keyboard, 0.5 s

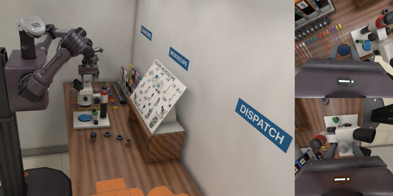R -297 669 1441, 2 100 1, -96 2 -29, 52. L -279 670 1638, 36 93 -7, -20 0 -98, 36. Base. Camera 942, 5 45 89, 99 -11 0

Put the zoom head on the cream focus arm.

R> d11 r33 s3 L> x15
